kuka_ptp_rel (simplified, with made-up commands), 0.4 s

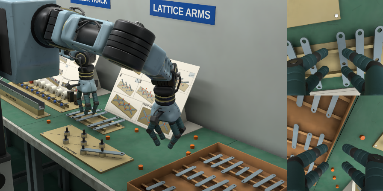R joints 67 99 -97 130 71 -57 -77, 326 -366 131, 13 6 -99, -38 93 1, 24, tips 18 -20 131, 19 20 131, -19 20 131, -19 -20 131. L joints 61 47 -92 108 -117 74 146, 397 163 63, 0 -1 -100, 16 99 -1, 22, tips 19 19 131, 19 -20 131, -19 -19 131, -19 19 131. Torso joints 792. Base. Camera -491 -1167 662, 63 70 -32, 74 -67 1

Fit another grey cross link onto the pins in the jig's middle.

R: GRIP(24.4)
L: PTP_REL {A1 -1.12, A2 3.53, A3 1.86, A4 -5.28, A5 2.72, A6 -2.73, A7 -2.71}
L: GRIP(22.3)
